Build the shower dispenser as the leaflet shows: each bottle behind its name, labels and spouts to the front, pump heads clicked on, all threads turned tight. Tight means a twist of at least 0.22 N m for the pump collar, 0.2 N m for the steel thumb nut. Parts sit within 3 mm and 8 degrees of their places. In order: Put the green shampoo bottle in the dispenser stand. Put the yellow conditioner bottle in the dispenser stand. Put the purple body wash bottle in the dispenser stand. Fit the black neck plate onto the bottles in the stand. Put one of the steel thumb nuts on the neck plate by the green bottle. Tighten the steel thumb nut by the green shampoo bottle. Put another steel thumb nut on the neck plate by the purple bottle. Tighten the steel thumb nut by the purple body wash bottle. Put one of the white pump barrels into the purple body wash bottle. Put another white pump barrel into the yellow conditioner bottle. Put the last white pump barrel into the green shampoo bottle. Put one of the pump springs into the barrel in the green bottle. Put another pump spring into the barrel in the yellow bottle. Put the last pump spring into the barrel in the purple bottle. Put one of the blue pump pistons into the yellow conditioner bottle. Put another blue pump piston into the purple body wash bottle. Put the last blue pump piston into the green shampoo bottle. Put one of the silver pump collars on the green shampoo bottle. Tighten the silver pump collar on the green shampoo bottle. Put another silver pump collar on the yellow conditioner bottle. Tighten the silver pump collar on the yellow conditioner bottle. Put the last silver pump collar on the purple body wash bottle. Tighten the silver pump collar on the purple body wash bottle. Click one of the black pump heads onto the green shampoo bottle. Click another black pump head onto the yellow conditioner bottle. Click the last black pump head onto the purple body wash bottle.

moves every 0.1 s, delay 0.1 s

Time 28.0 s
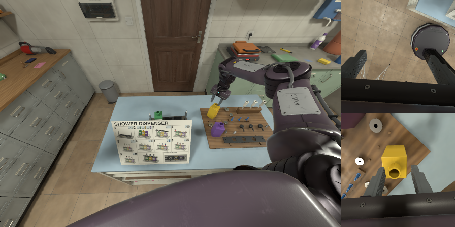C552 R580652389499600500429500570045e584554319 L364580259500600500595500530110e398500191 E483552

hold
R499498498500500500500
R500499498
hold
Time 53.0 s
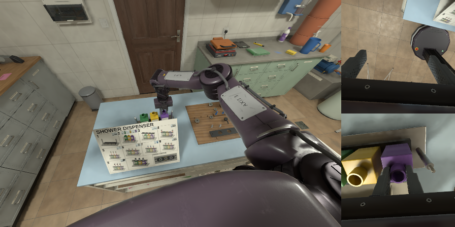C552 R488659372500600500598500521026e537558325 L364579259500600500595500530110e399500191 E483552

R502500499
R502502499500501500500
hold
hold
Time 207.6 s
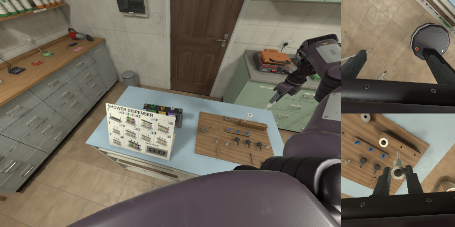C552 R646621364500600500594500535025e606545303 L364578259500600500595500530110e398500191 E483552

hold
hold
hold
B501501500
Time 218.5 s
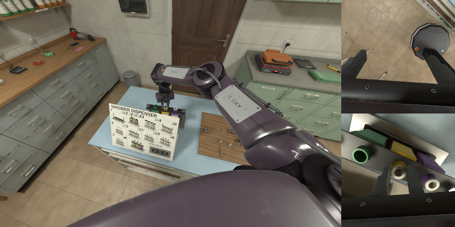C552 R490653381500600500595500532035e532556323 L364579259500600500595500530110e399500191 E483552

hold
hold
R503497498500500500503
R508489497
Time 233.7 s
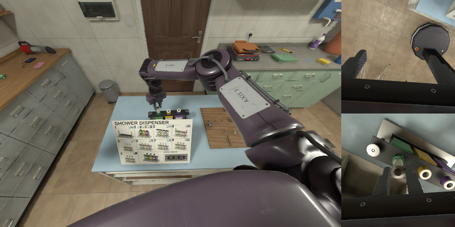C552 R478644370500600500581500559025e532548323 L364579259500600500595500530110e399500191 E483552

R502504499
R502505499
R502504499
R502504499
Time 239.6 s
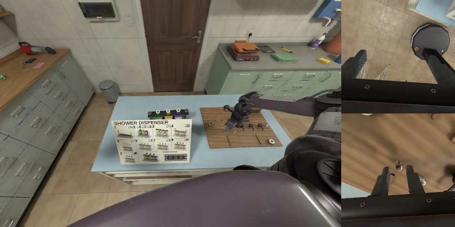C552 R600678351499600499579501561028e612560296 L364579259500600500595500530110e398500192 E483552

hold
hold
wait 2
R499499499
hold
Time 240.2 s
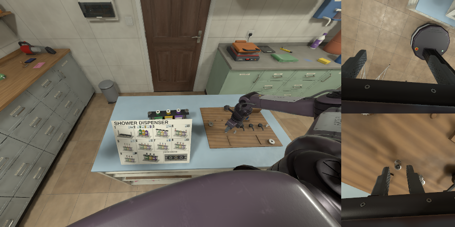C552 R600678351500600499579501561028e612560296 L364579259500600500595500530110e398500192 E483552

hold
R499499499
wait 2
R500505499
R500512499
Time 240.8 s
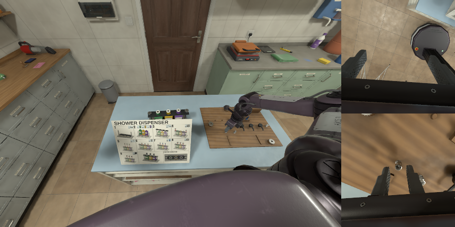C552 R600679351500600499579501561028e612560297 L364579259500600500595500530110e398500192 E483552

R500513499
R500510499501500500472
R500505499
R500501498500501500500
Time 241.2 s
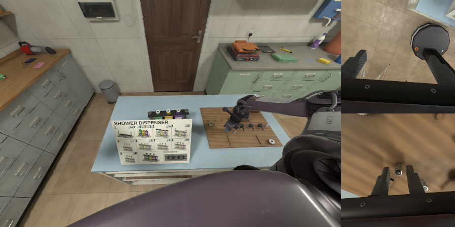C552 R600684351500600500579501561028e610562298 L364579259500600500595500530110e398500192 E483552

hold
R500499499
hold
hold
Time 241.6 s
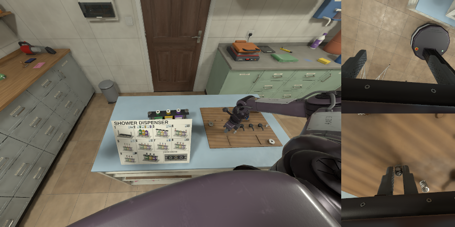C552 R600684351500600500580501560013e610562298 L364579259500600500595500530110e398500192 E483552

hold
hold
R500497499
R500494499
R500490499
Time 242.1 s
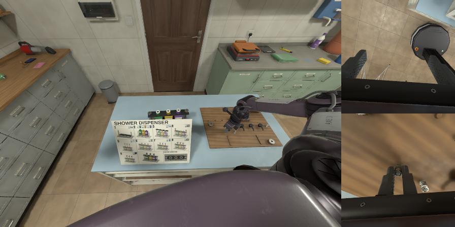C552 R600684351500600500580501560013e610562298 L364579259500600500595500530110e398500192 E483552

R499487499
R494482500
R487478501
R471478504
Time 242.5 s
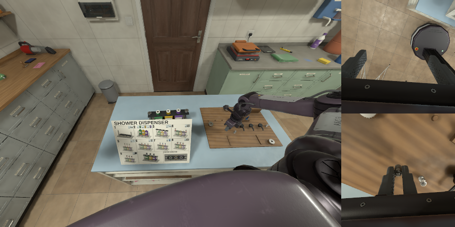C552 R597676352499600500580501560013e612559295 L364579259500600500595500530110e398500192 E483552

R455479506
R448480508e486494518
R447480508
R447479508500501500500
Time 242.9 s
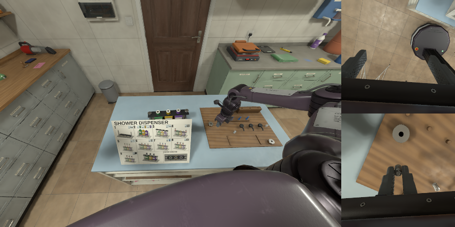C552 R576667355500600500580500560013e608557302 L364579259500600500595500530110e398500192 E483552

R448480507
R449480507
R449479507e472495525
R448479508e469493524
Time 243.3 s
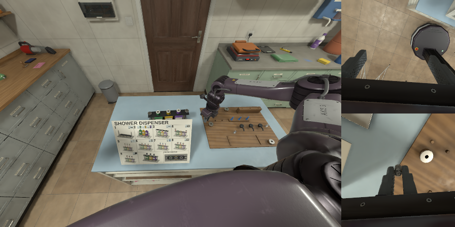C552 R552658359500600500581500559013e598556311 L364579259500600500595500530110e398500191 E483552

R448480508
R448480508
R448480507
R448481507500501500500e457491519
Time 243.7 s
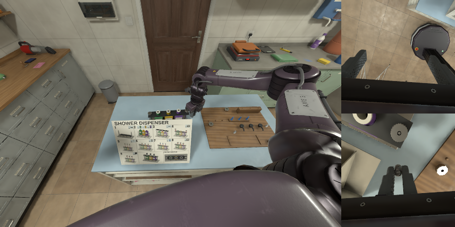C552 R532651362500600500581500559013e588554318 L364579259500600500595500530110e398500191 E483552

R448483508e451487517
R447489509e450492515
R446495508e447500511
R446498508e441499506
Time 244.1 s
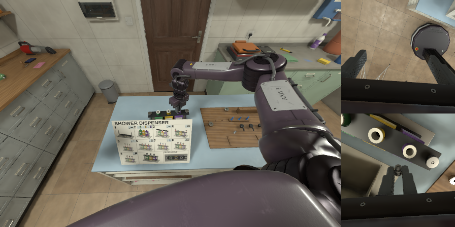C552 R508645366500600499581500558013e568551325 L364579259500600500595500530110e398501191 E483552

R447500508501500500500e440500502
R450499508e442503498
R457501506e445507493
R469503504
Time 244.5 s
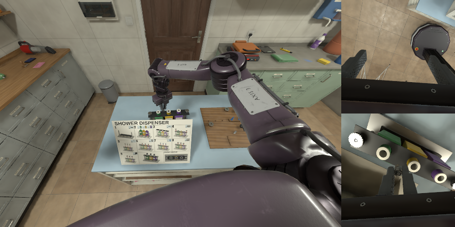C552 R485645370500600500581500558013e543550326 L364579259500600500595500530110e399500191 E483552

R481504503
R493502501
R500500499
hold
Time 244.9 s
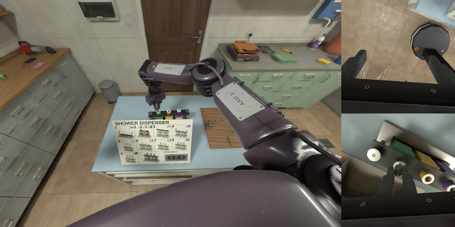C552 R477646371500600500581500558013e530553323 L364579259500600500595500530110e399500191 E483552

hold
R501499499500501500500
hold
R503501497
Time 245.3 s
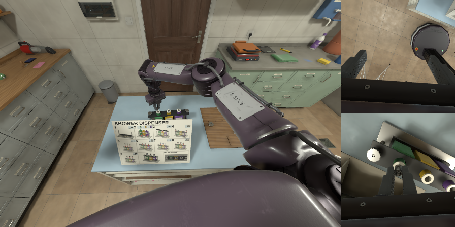C552 R477646372500600500582500558013e529553323 L364579259500600500595500530110e399500191 E483552

R505502496
R506502495
R505502496
R503504498
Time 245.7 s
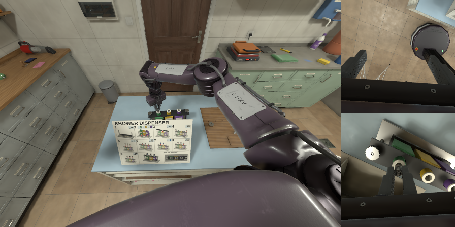C552 R478647370500600500582500558013e531554323 L364579259500600500595500530110e399500191 E483552

R502504498
R501502498
R501501499
R502501499
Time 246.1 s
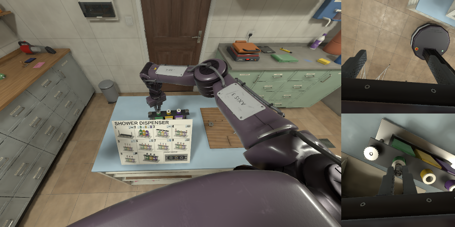C552 R478649370500600500582500558013e532554323 L364579259500600500595500530110e399500191 E483552

R503502499
hold
R502499499
hold
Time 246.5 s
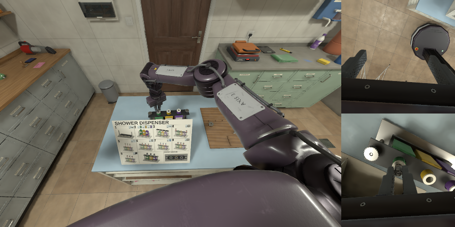C552 R478649371500600500582500558013e531555324 L364579259500600500595500530110e399500191 E483552

hold
hold
hold
hold
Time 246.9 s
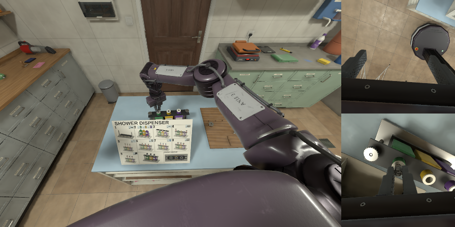C552 R478649370500600500582500558013e531555323 L364579259500600500595500530110e399500191 E483552

hold
R502500499500507500500
R502501499500514500500
R502500498500517500500
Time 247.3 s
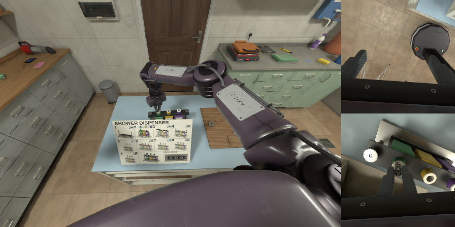C552 R478649371500600500587500549013e531555323 L364579259500600500595500530110e399500191 E483552

R502501499500518500500
R501501499500519500500
R501500498500518500500
R502500497500518501500
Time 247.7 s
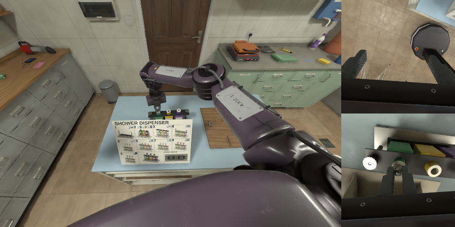C552 R478650370501600500597499526013e531557323 L364579259500600500595500530110e399500191 E483552

R502500497501518501500
R502500498500518500500
R503500498500516500500
R502501498500504500500
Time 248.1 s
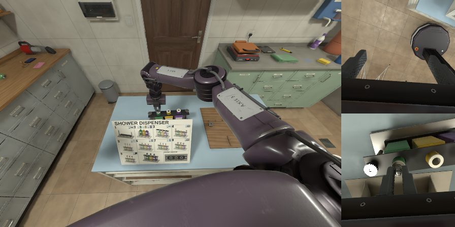C552 R478650370500600500600500498013e531559323 L364579259500600500595500530110e399500191 E483552

R502501499500490500500
R502500500500483500500
R502500500500481500500
R502500499500482500500
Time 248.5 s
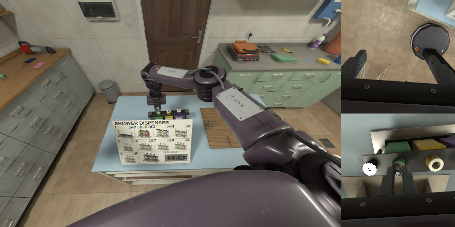C552 R479651371500600500599500513013e532559323 L364579259500600500595500530110e399500191 E483552

R502500499500482500500
R501500499500482501500
R501501498500482501500
R502501498500482500500
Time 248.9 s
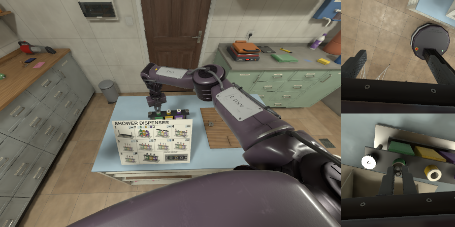C552 R478651371500600500590500543013e531558323 L364579259500600500595500530110e399500191 E483552

R502500498500483500500
R502500498501489500500
hold
hold
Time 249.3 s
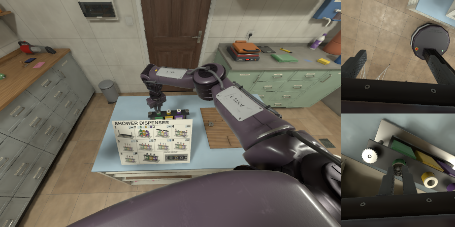C552 R478652370500600501581500558013e531558323 L364579259500600500595500530110e399500191 E483552

hold
hold
hold
R502499498500501500510
R502499498500501500509
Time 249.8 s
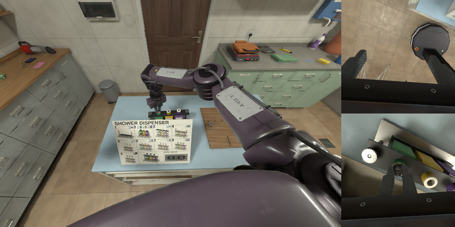C552 R478652370500600501582499557013e531558323 L364579259500600500595500530110e399500191 E483552

hold
hold
hold
hold
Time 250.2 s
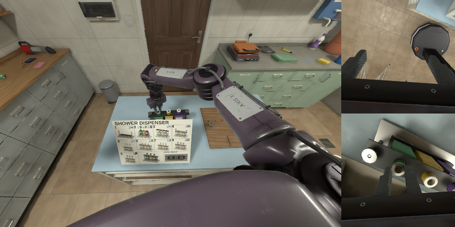C552 R478652370500600501582499557022e531558323 L364579259500600500595500530110e399500191 E483552

R502498499
R503497499
R507490498
R516484496500500500503
R534489494
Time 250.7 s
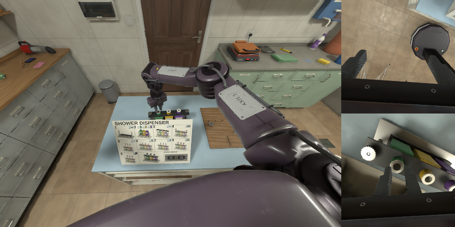C552 R480649370500600501582500557022e533556324 L364579259500600500595500530110e399500191 E483552

R551498491499500500504
R558502490
R558502491500499501500e553495498 Le498500503
R556502490
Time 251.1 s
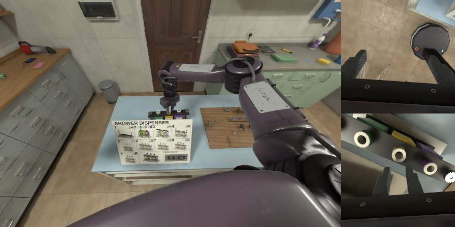C552 R504648366500600500582500558026e561553326 L364579259500600500595500530110e398500191 E483552

R555503489
R555506490
R556508491499499500503
R556512491e537500484
